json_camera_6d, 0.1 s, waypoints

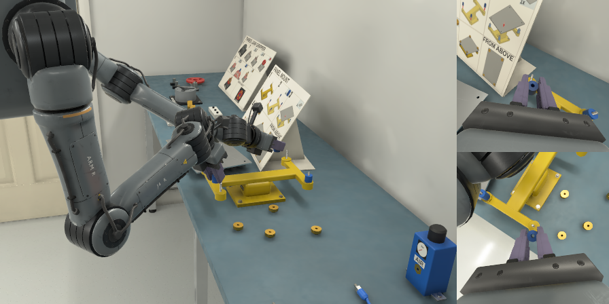R -34 63 1286, 25 63 74, 84 23 -48, 20. L 152 -23 1488, 65 17 74, 68 31 -67, 21. Base. Camera 708, 2 -92 -40
{"right": {"position": [-0.034, 0.063, 1.286], "rotation": [0.475, -0.742, 0.473, 0.844, 0.233, -0.482], "gripper": 0.020}, "left": {"position": [0.152, -0.023, 1.488], "rotation": [0.339, -0.936, -0.091, 0.676, 0.309, -0.669], "gripper": 0.021}, "base": [0.000, 0.000, 0.000]}

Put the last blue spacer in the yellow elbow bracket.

{"right": {"position": [-0.032, 0.062, 1.288], "rotation": [0.475, -0.742, 0.472, 0.844, 0.233, -0.482], "gripper": 0.000}, "left": {"position": [0.160, -0.026, 1.495], "rotation": [0.344, -0.934, -0.097, 0.664, 0.314, -0.678], "gripper": 0.000}, "base": [0.000, 0.000, -0.001]}
